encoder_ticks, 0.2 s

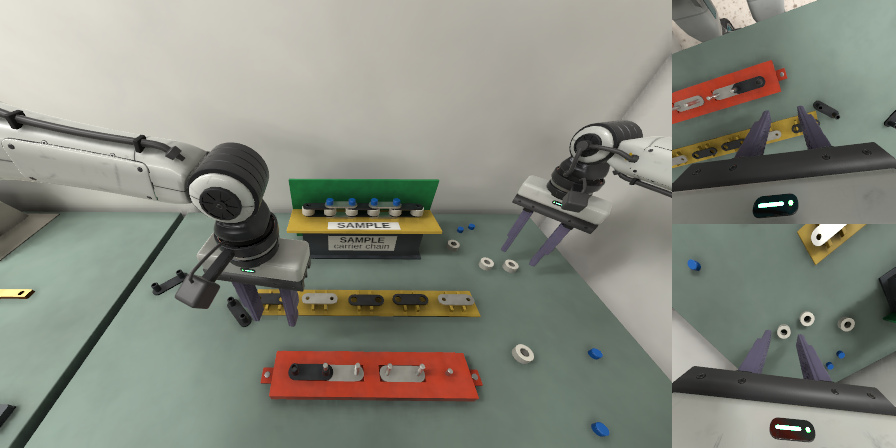R joints 93 46 -99 67 -86 85 -120, 566 -367 58, 0 0 -100, 64 77 0, 48. L joints 111 38 -108 125 100 -77 81, 345 132 93, 0 0 -100, 4 100 0, 50. Torso joints 309. Base. Camera 153 9 484, 73 8 -68, 11 -99 0
3105,2575,927,2810,1072,3014,682,48,3306,2486,815,3476,3187,1173,2966,50,309,0,0,2048

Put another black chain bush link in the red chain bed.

3105,2575,927,2810,1072,3014,682,48,3298,2521,813,3463,3191,1160,2859,84,309,0,0,2048
